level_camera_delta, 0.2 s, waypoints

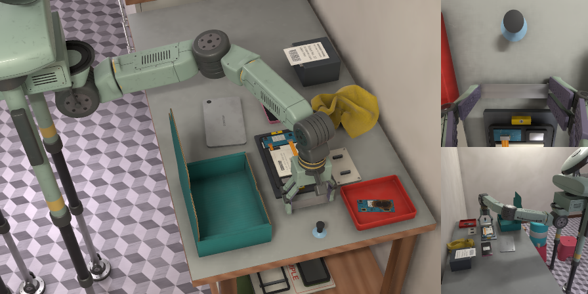R 156 1283 999, 0 100 0, -98 0 -21, 96. Base. Camera 1303, -3 73 68, 100 5 0

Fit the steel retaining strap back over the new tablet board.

R496471512500500500492 B500500500
